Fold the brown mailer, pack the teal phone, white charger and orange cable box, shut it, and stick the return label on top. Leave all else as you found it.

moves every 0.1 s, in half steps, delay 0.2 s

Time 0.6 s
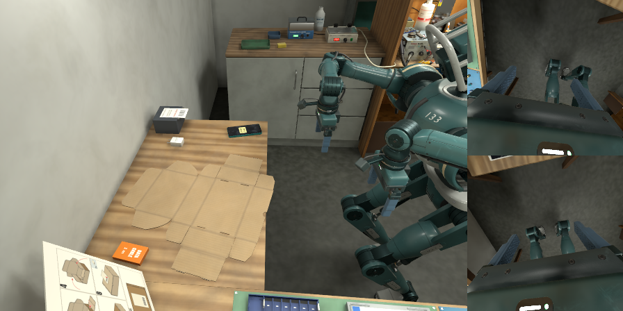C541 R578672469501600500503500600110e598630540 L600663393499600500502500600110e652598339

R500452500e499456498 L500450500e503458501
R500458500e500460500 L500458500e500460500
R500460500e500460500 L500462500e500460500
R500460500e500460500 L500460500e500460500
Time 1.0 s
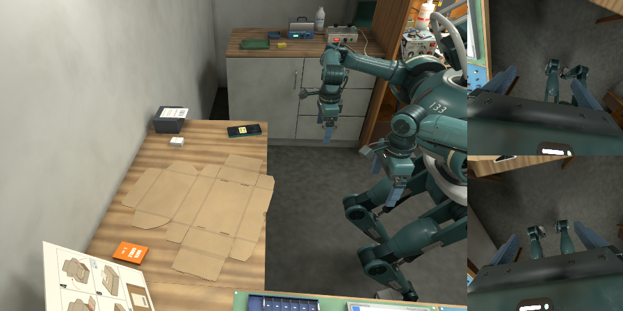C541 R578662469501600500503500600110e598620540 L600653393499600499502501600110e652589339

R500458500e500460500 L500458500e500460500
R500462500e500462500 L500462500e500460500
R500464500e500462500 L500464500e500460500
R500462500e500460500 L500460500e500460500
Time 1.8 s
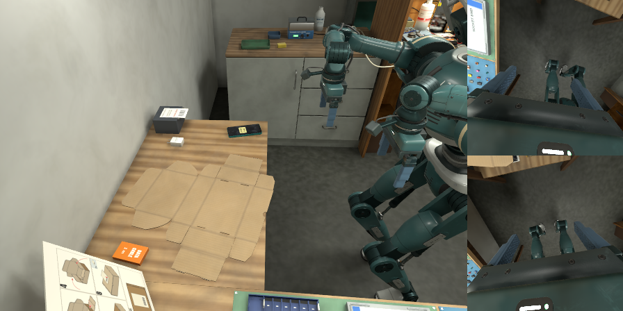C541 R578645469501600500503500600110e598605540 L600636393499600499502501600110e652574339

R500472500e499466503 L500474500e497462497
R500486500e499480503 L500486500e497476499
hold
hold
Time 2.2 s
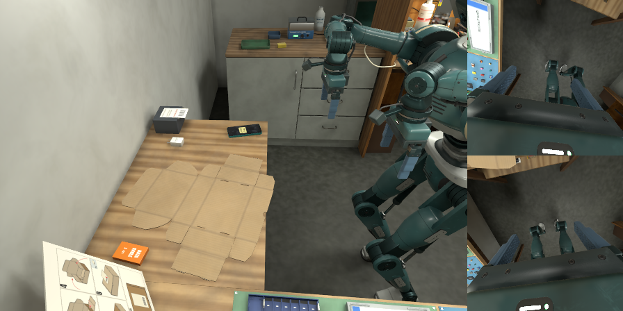C541 R578638469501600500503500600110e598597540 L600630393499600499502501600110e652566339

hold
R500498500
hold
B502502500
B509506499
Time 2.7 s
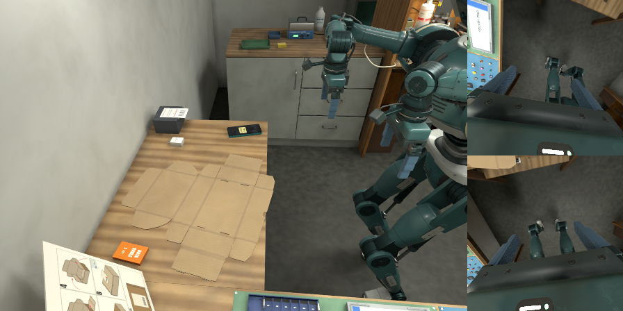C541 R578639469501600500503500600110e598596540 L600629393499600499502501600110e652565339

B517511498
B526517497
B534523497
B541527496
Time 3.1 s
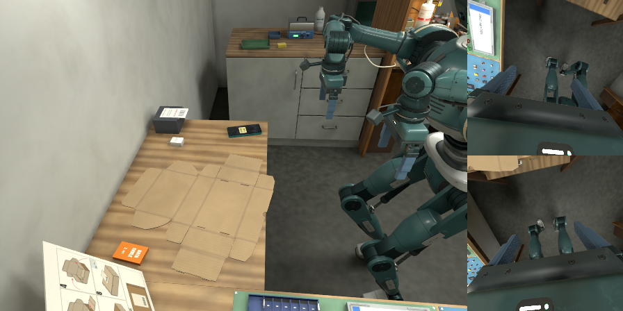C541 R573638467501600500503500600110e592596537 L595629390499600499503501600110e644565335

B546531495
B549533495
B552534495
B554535494
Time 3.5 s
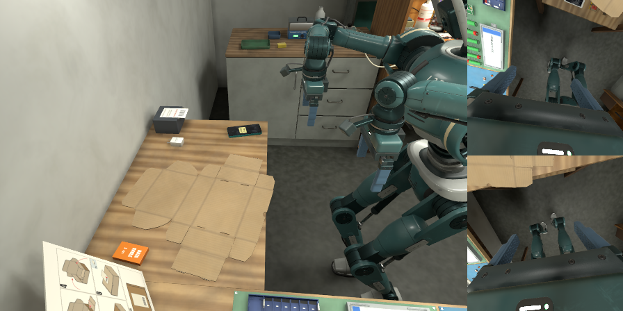C541 R554639456501600500505500600110e573596525 L575629379499600499504501600110e623565323

B555536494
B552535495
B549532495
B545529495
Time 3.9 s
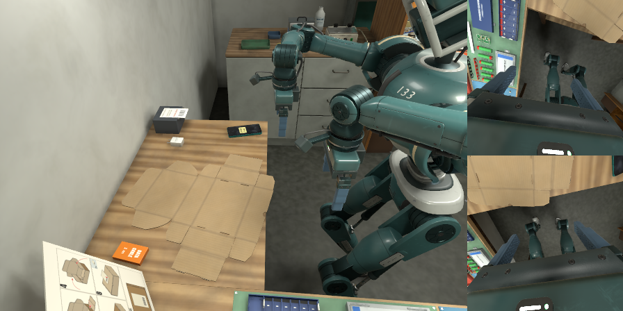C541 R530639444501600500506500600110e550596513 L550630366500600500506500600110e597565310

B538525496
B531521497
B524516498
B516511498
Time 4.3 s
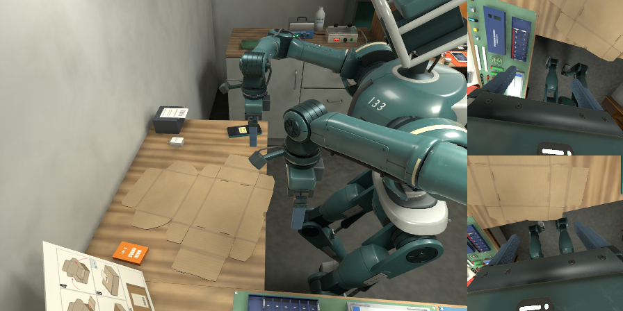C541 R511639434501600500508500600110e534596503 L530630357500600500507500600110e578565300

B507505499
hold
hold
hold
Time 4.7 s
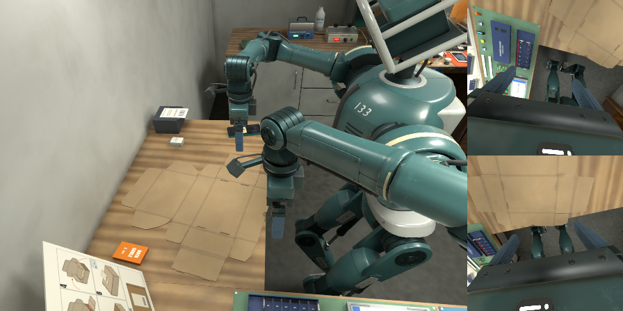C541 R505639431501600500508500600110e529596501 L523630353500600500508500600110e573565297

hold
hold
hold
hold
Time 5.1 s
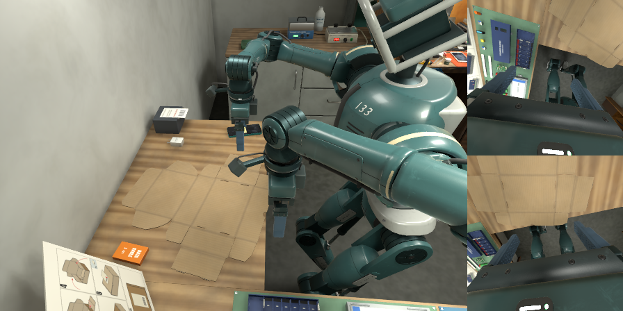C541 R506639431501600500508500600110e530596501 L524629354499600500507500600110e573565298

R503500497497502499500
R507502491494504496500
R513504484491508493500e502498504
R517504478485512491500e505490507
R522502469480516489500e506492508
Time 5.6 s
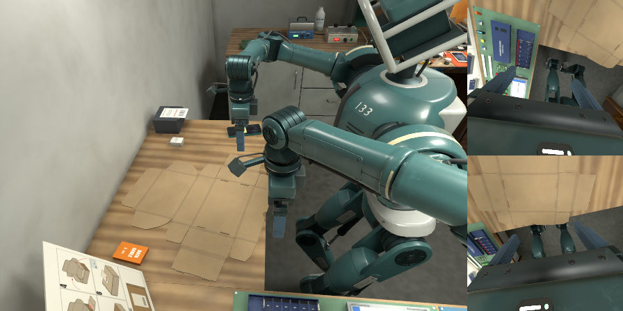C541 R507639430502600498509502600110e529597501 L524629354499600500508501600110e573565297

R528500463478522483500e505500511
R534496458474526478500e505500513
R538492452470532474500e509494516
R541484446468538470500e509494518
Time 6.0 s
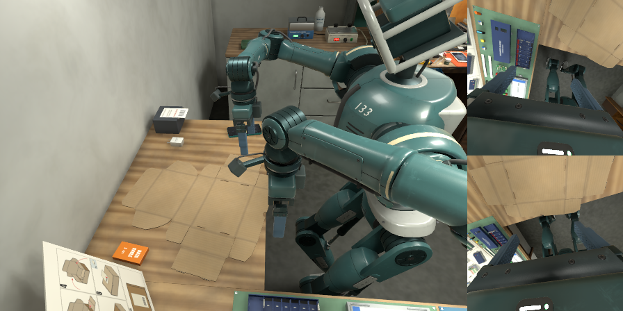C541 R511639424510598484522513597110e530596503 L524629354499600500508501600110e573565297

R541474442467544462500e509494518
R538466441466548455500e510496520
R532458441466552449500e513494521
R523448441465558441500e514496523
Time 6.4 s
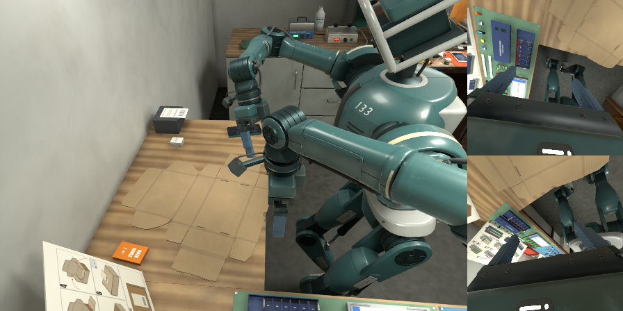C541 R520636413524588458553525581110e532594506 L524629354499600500508501600110e573565297

R511438443464564435500e514498524
R495432452466568428500e516494524
R477430460467570420500e517494525
R455432471469572413500e516496524
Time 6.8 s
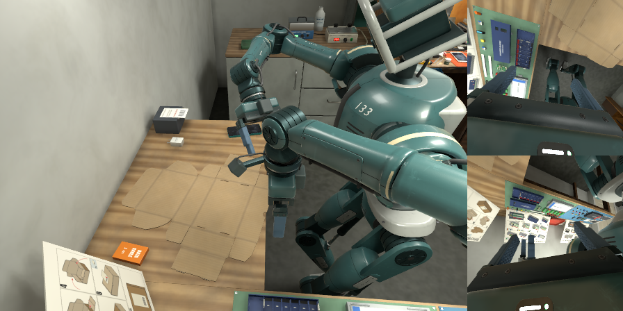C541 R525625400530561427589510545110e535593511 L524629354499600500508500600110e573565297

R436440485469574409500e517500525
R419454503470576406500e520498527
R407468521469576404500e521494526
R401488539469578404500
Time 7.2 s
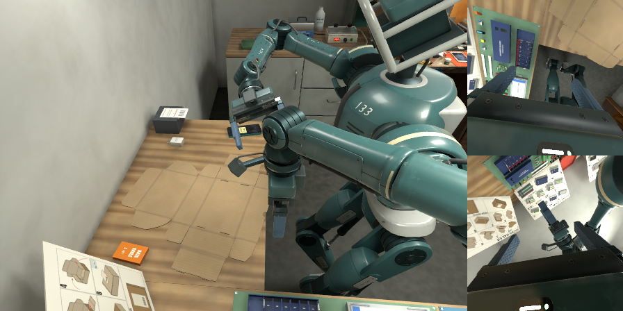C541 R517611393511527404589454497110e538592516 L524629354499600500507500600110e573565297

R398510557469580404500
R399532574469580404500
R411554589472578410500
R425570602472582412500e519496520
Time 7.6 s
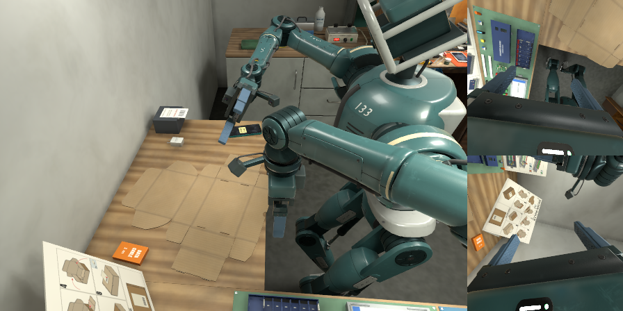C541 R496608401467514407525406478110e543590521 L524629354499600500508500600110e573565297

R448582610475580417500e518498518
R469590614478580425500e518498517
R490596617482578430500e519496516
R510592613485576437500e517498515
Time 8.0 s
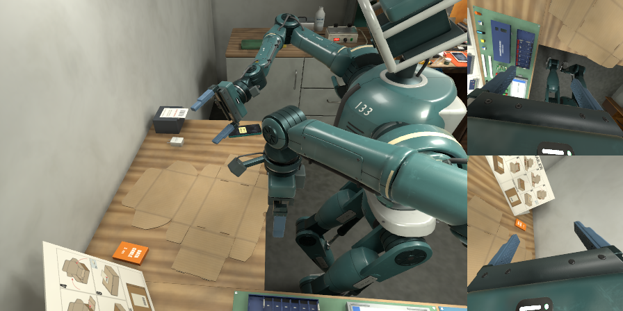C541 R479625425430536438448415510110e548590527 L524629354499600500508500600110e573565297

R528590610489574442500e516496513
R541580600494566448500e516492513
R550570594496562454500e515494509
R556560583500558459500
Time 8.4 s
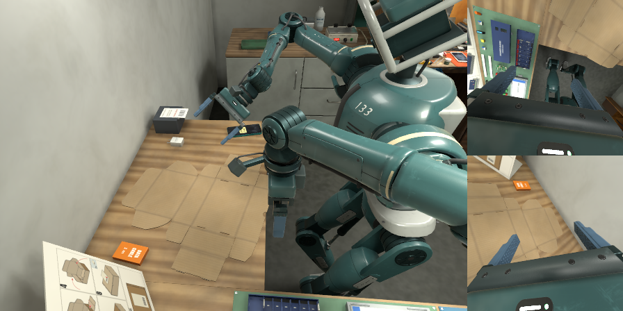C541 R482645449429565474433448553110e552590530 L524629354499600500507500600110e573565297

R558550571503550464500
R554538558503542471500
R550528547503534475500
R541522537503528481500
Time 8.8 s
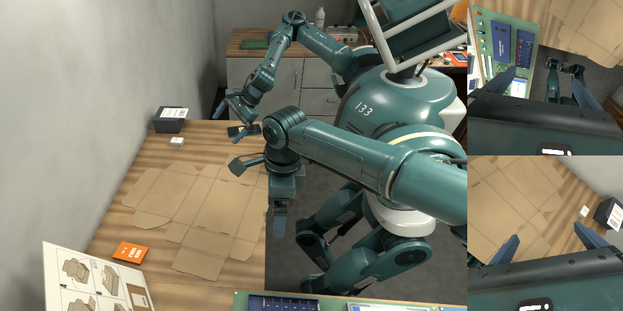C541 R494657467446584500447466578110e555590533 L524629354499600500508500600110e573565297

R530514526505520487500
R519508516502512490500
R508504508500506496500
hold
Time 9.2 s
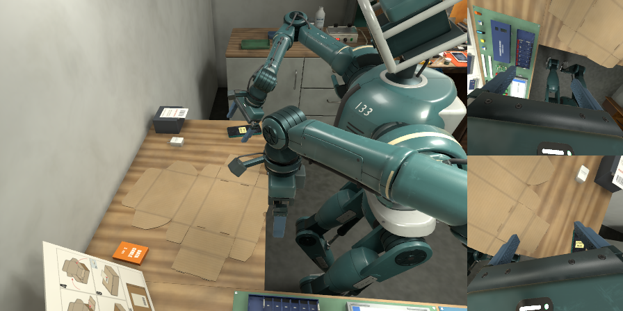C541 R502661474458590512459470586110e556591534 L524629354499600500508501600110e573565297

R500500500
Re498492496
hold
hold
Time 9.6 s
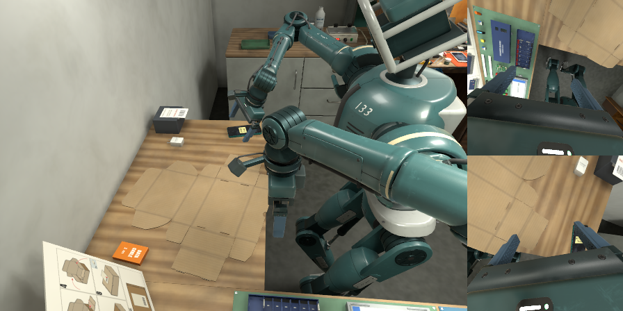C541 R503661475460591512460470587110e556590533 L524629354499600500508501600110e573565297

L500502504504494500500
L499500513513486499500
L498500520523478499500e513512488
L493498531533468497500e517516484
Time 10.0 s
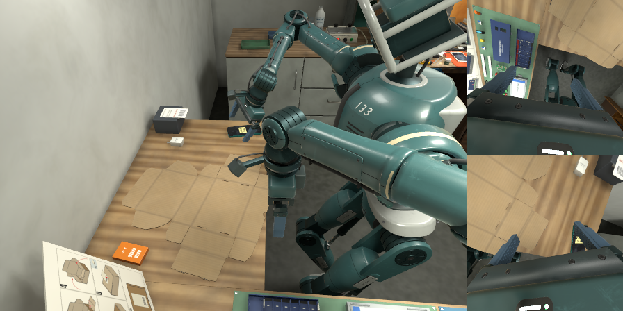C541 R503661475459591512460470587110e556590533 L524630354499600501506499600110e573565297

L490492539542458496500e520522481
L482484546552446494500e522532476
L473474550558438489500e525536472
L464462549569432483500e523542473
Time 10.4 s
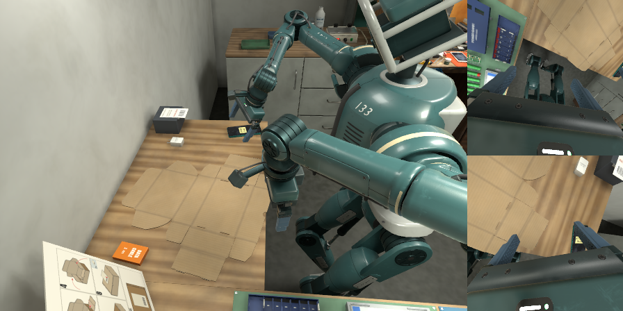C541 R503661475459591512460470587110e556590533 L522629362497596528478472593110e577570293

L452448546577428477500e525550470
L440436538583422470500e523556471
L429426521590420461500e519564473
L416420502598420453500e513570475
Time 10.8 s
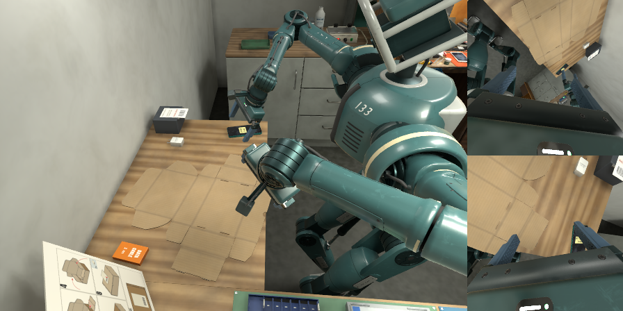C541 R503661475459591512460470587110e556590533 L515621371486575565438442553110e581577288

L407426478603424445500e505570481
L400440457606428437500e499576483
L397460439612430430500
L397486430612436426500
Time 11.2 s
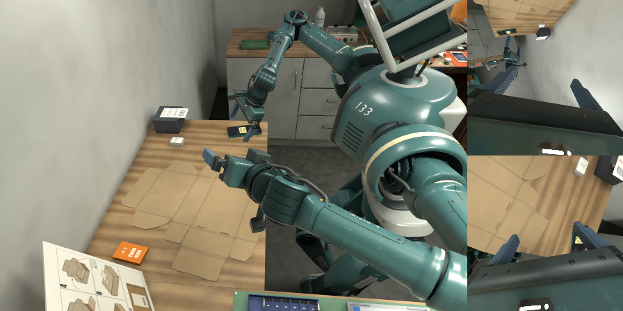C541 R503661475459591512460470587110e556590533 L495603370452522585413471459110e584595282

L403518427609444423500
L412550433606448422500
L423578443604450421500e464568508
L438598465594456423500e460556512
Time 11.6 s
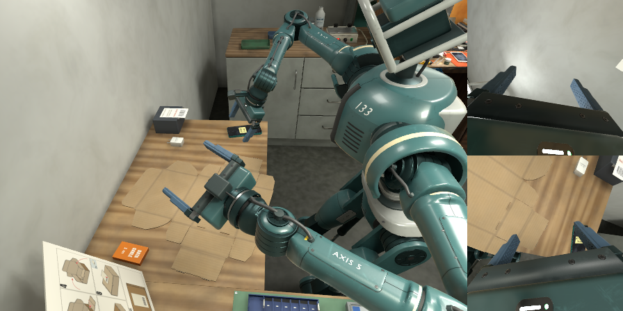C541 R503661475459591512460470587110e556590533 L476601357424496565443551436110e581607281

L455614484585460424500e457550516
L473622503575464426500e457544518
L489622515566466429500e456538520
L502612525553470435500e458526519
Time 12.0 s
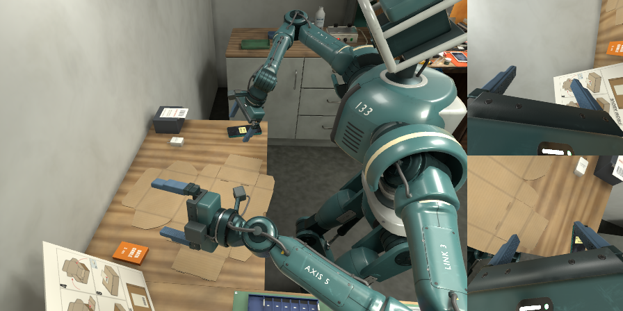C541 R503661475459591512460470587110e556590533 L461625349407514534513599494110e571623285

L513604531542472439500e457522522
L520590533533476448500e462520522
L524574531525480455500e470516517
L524560527517484463500e474510515
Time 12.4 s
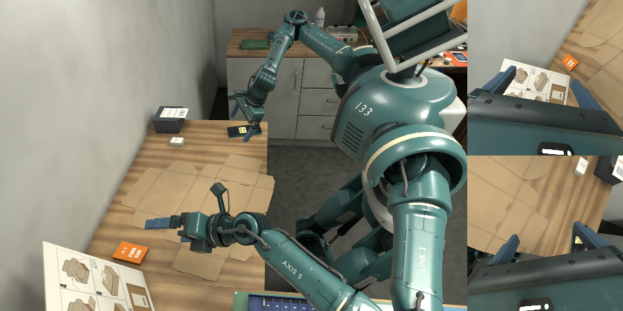C541 R503661475459591512460470587110e556590533 L461646353413542526549580534110e564627288

L521544519510488472500e480506510
L516530513508492482500e486500508
L508516508504496490500e492502506
hold
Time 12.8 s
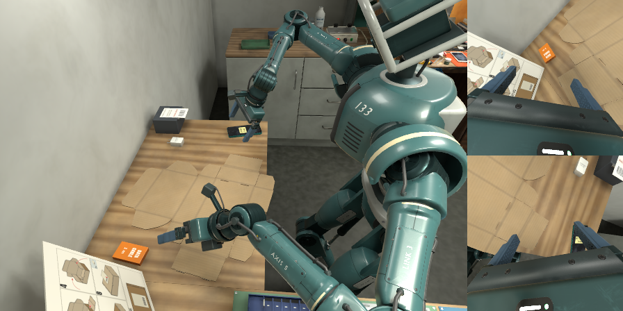C541 R503661475459591512460470587110e556590533 L466659359425561523563558552110e558629291

hold
hold
R495504498498506496460 L497504503500494494460
R488510498495512493460 L493508509500486485460
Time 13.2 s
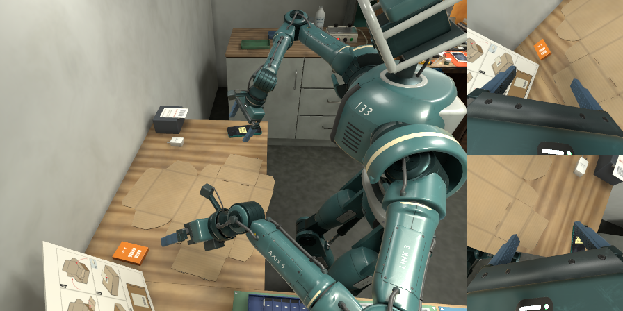C541 R503661475459591512460470587110e556590533 L467661360427564523565554554110e557630292

R481516497492520490460 L486516514503480475460
R477520497491528489460 L483520518503474471460
R474522495490530487460 L482520518502472467460
R472522494488530487460 L482520518501472465460
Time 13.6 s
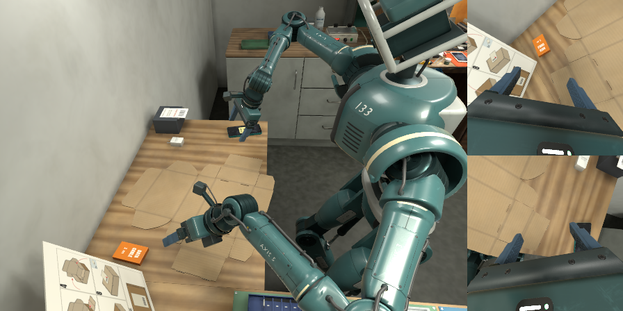C541 R500664474466593513469476592084e552591530 L465664362434574516565544562084e548633299

R472520496488528487460 L482520520502472467460
R474520495488528487460 L482520520503472466460
R474520495488530487460 L482520518503472466460
R474522494488530487460e479508481 L482520518502472467460
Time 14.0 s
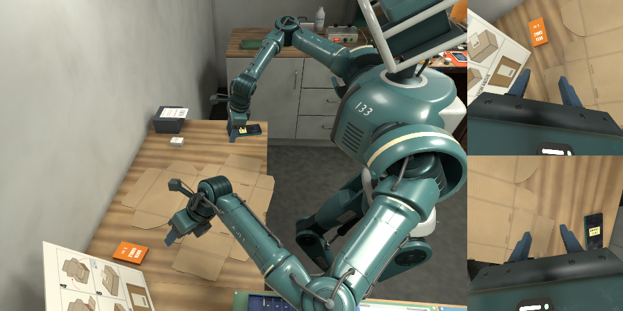C541 R495668473477597512486485598053e547593527 L461668366450586507560529574053e539635308

R474522495488530487465 L482522520502472467465
R474522495490528487500 L482520518502472467500
R474520495488528487500 L482520518502472467500
R476520495489528489500 L482518518502472469500
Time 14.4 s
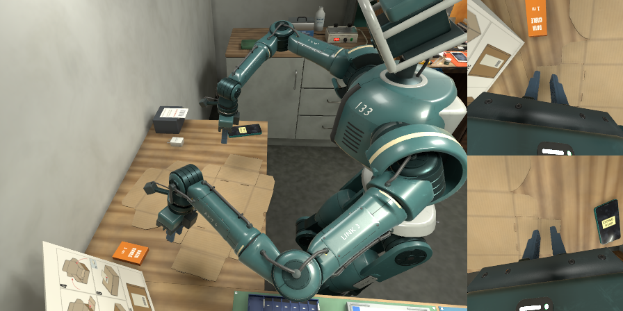C541 R489673472489599507507493600017e542596522 L457673370473596501548513587017e528635322

R481516497492522490500 L486514514503478475500
R486510497495514493500 L490508508502486484500
L495504504501494491500
L498502501499498498500
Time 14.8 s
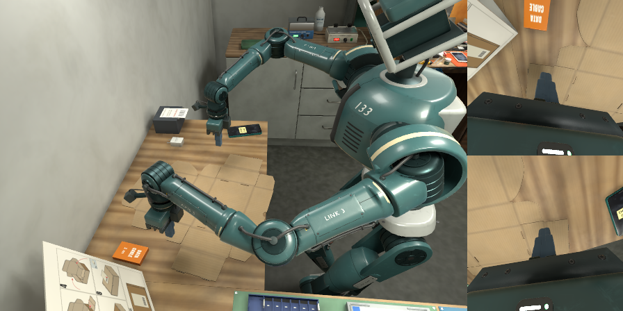C541 R484677471499600501526499596000e539600519 L454677374496600500533501595000e521632337

hold
hold
R497516503 L496516502
R495534509 L490532506
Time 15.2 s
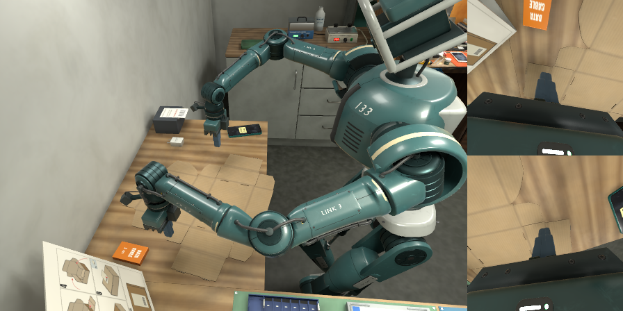C541 R483678471500600501529499596000e538601518 L453677374500600500530500596000e520631340

R493552514 L483550511
R489564515500502500500 L479562513
R490572517e492534492 L477570514
R489570515 L477566514
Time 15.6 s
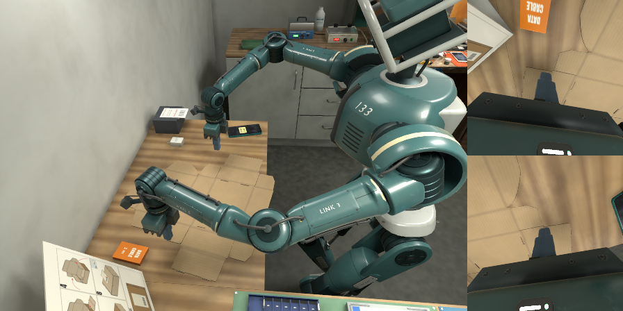C541 R482686473500600501529499596000e537607517 L450686376500600500530500595000e519633346

R493552509 L486548508
R499534503 L494532502
R500522500 L500522500
R500518500 L500520500
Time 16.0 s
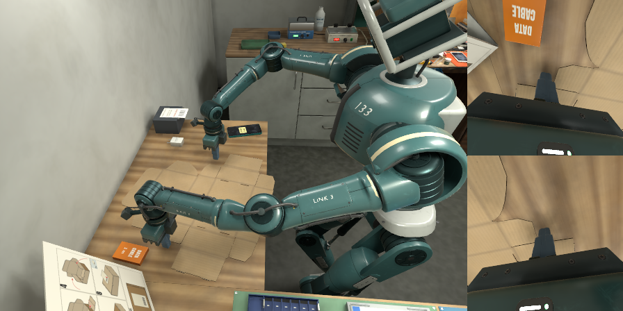C541 R480698476501600501530499596000e536612515 L447697378500600500530500595000e518634355

R500512500
hold
hold
R498500496 L503502503
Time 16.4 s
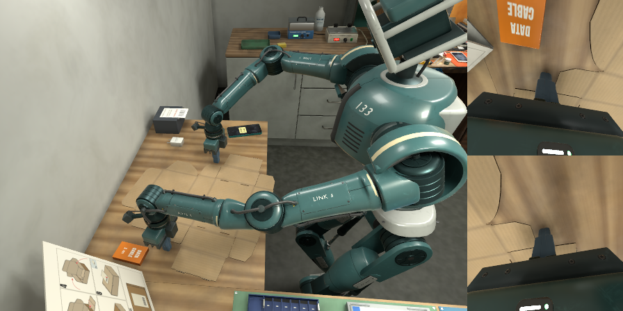C541 R480702476500600501529499596000e535614515 L447700378499600500530500595000e518634357

R499498492 L508498508
R498498486 L509496511
R497498486 L507496512
R497498486 L505498513
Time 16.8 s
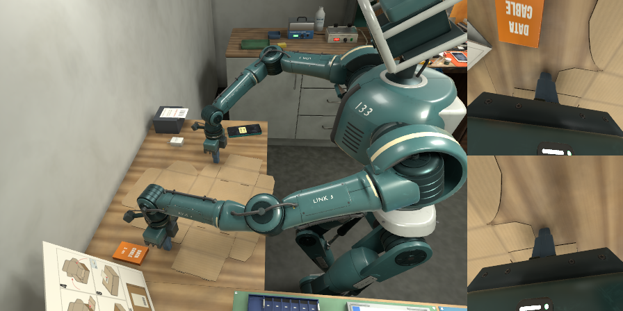C541 R480702475500600501529499596000e535614514 L448700379500600500530500595000e519636355

R495500487 L506500515
R494500492500496500500 L508500510500496500500
R491500499498492501500 L515500505502494499500
R488500503498490501500e495498493 L524500505502490499500e508512466
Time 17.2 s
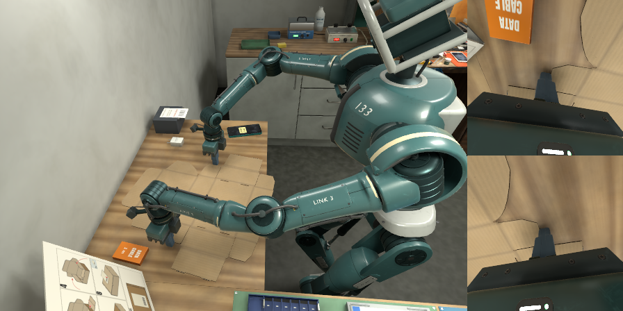C541 R480701472500600501530499595000e534614513 L449700381499600500530501596000e519636355

R484500504498486501500 L531502507502488499500
R483500505498482501500 L536502504502486499500
R480500504498482501500 L539500506502484499500
R482500503498484501500 L537500506502484499500
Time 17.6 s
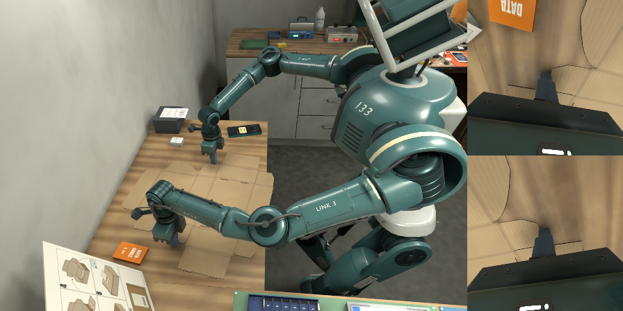C541 R477702474500600501521499598000e533615511 L454700381499600499521501598000e522640346

R485498500498486501500 L534500508502486499500
R488498498498488501500 L527500508502490499500
R492500497498492501500 L519500509504494498500
R496500495 L509500507
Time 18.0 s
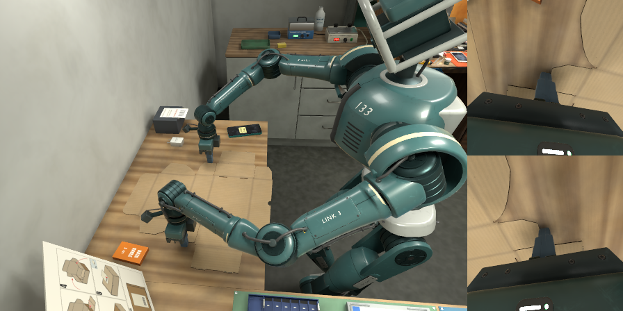C541 R474702476500600501511499599000e533615510 L460700381499600499511501599000e524643341

R497500493498498501500 L505500507
L503500507502500499500
hold
R500498494
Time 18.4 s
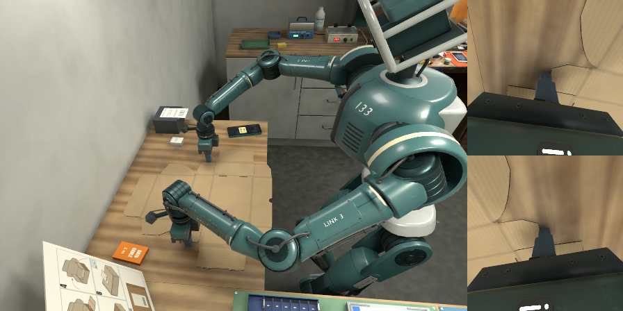C541 R473702476500600501508499600000e532616509 L463700381499600499508501600000e525644339

L501498508
R499492492 L501494508
R498486490 L500486511
R499478487 L500478511
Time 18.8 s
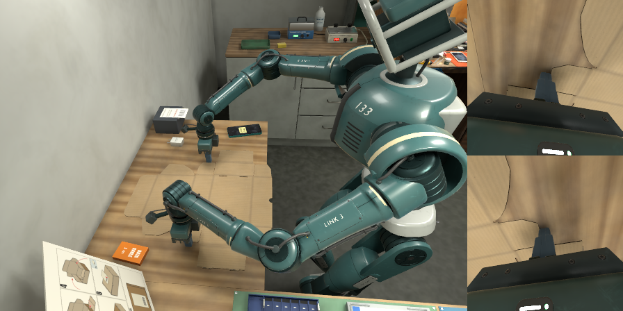C541 R473702476500600501508499600000e532616509 L463700381499600499508501600000e525644339

R500474485496500500500 L502472514504500498500
R501470480483498501500 L502470521516500498500
R498468475468498502500 L503468527531502496500
R496470465460500503500e519500529 L504470535540502497500
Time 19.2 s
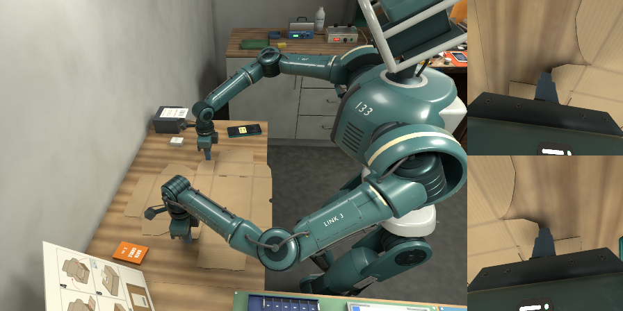C541 R473697475501600500508500600000e533614510 L463695382500600500507500600000e525643339

R497474456458500504500e517508525 L506474545542502496500
R497480445460498503500 L505482554542502496500
R496490439462498503500 L505490560537502496500
R497500436464498502500 L507500564535500496500
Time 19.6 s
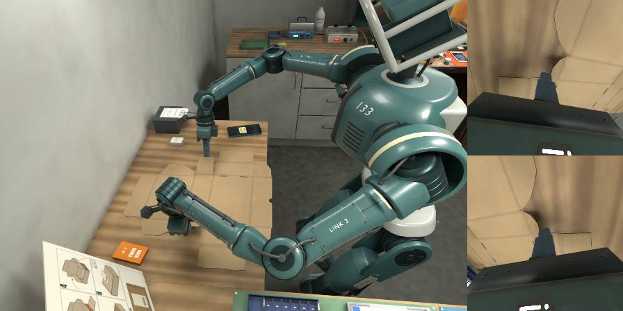C541 R472688468497596471508529595000e537614517 L463686389502595530507470595000e526644335

R496512439466498501500 L506510562533500497500
R498522442474498500500 L505522560526502496500e507520517
R493514442482500503500 L505530559516500498500
R494522444487500501500 L504542552510500498500
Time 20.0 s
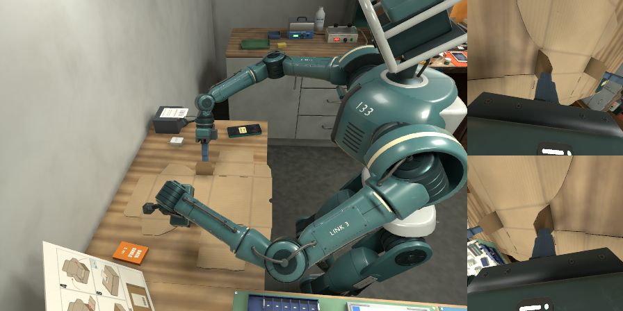C541 R472688457497587451507550587000e538620517 L464684400503586551507449586000e528647337

R494532453491500499500 L504542546508500499500
R496534465e489520474 L504534537
R498532475e492512480 L503530527
R499526483e493512483 L501526517
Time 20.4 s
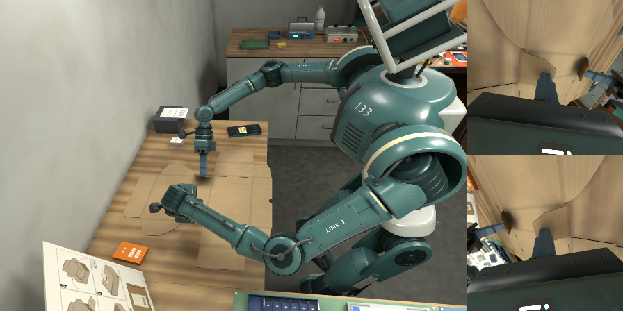C541 R470694445496582443507557582000e535627511 L465693411504582557506443582000e528652343

R501518491e499508492 L501518508
R500488504e506492508 L501488497
R502460516e507476521 L500460485
R503440533503500501500 L497440467498500501500
